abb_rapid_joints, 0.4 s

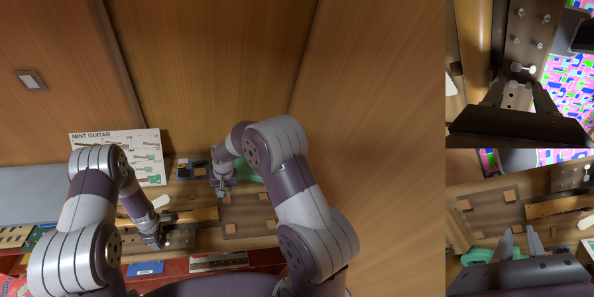R joints -20 25 19 99 0 37 20, 434 -53 201, 1 0 -100, 0 100 0, 30. L joints 6 30 40 108 2 2 82, 345 218 50, 0 0 -100, -100 0 0, 57. Torso joints 761. Base. Camera 25 -8 841, 71 -7 -70, -10 -99 0
T_ROB_R: MoveAbsJ [-20.1,25.3,18.5,98.7,-0.3,37.1,20.3], vmax, fine, tool0;
T_ROB_R: g_MoveTo 29.9;
T_ROB_L: MoveAbsJ [5.9,30.0,40.2,107.6,2.1,2.1,81.9], vmax, fine, tool0;
T_ROB_L: g_MoveTo 56.8;
Set_torso [761.3];
Set_base [0.0,0.0,0.0];

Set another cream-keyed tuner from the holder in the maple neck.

T_ROB_R: MoveAbsJ [-20.1,26.0,17.0,99.6,-0.3,37.1,20.3], vmax, fine, tool0;
T_ROB_L: MoveAbsJ [5.8,28.8,43.5,105.0,2.1,2.5,82.0], vmax, fine, tool0;
Set_torso [760.3];
